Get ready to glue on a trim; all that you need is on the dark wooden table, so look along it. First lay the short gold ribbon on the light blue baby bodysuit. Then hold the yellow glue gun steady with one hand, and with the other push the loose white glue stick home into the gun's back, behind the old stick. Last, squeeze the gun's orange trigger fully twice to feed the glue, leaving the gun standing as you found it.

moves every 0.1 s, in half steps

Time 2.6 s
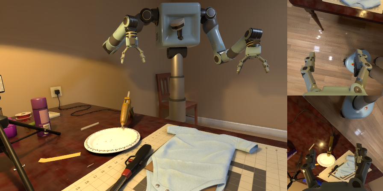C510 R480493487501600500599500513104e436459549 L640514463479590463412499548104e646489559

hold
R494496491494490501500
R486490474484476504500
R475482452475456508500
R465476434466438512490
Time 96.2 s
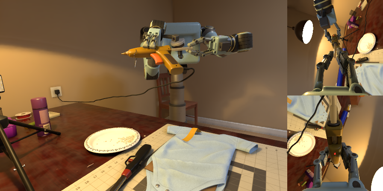C510 R502484405477554419505418444034e507508508 L542483411401507484502596528009e609475499

hold
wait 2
L480496504
hold
hold
L481496506
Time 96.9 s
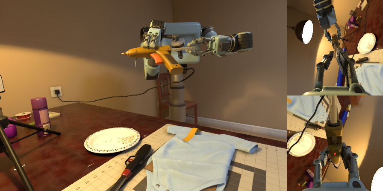C510 R502484405477554419505418444034e507508508 L542483411401507484502596528009e609474498

hold
hold
L480498504
hold
L480496504
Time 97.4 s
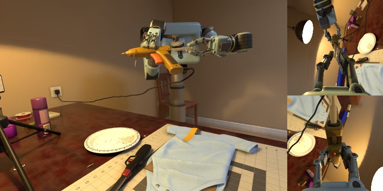C510 R502484405477554419505418444034e507508508 L542483411401506484502596528009e609474498

hold
hold
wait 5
L481498506
hold
hold
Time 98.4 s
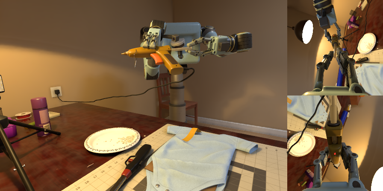C510 R502484405477554419505418444034e507508508 L542483411402506484502596528009e609474499

L480496504
hold
hold
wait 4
L481496506
hold
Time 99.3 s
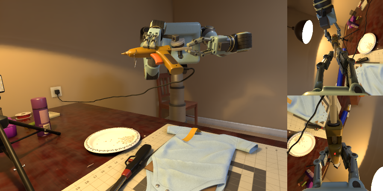C510 R502484405477554419505418444034e507508508 L541483411402507484502596528009e609474498

hold
L480498504
hold
hold
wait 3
L481496506
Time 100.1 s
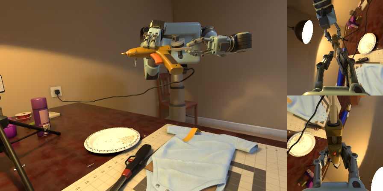C510 R502484405477554419505418444034e507508508 L541483411401507484502596528009e609473498

hold
hold
hold
L480498504
hold
hold
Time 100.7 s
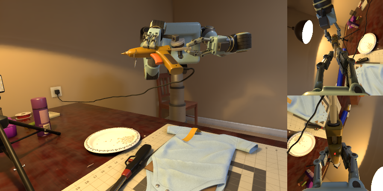C510 R502484405477554419505418444034e507508508 L541483411401506484502596528009e608473498

hold
hold
hold
hold
hold
L481496506
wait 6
L480498504
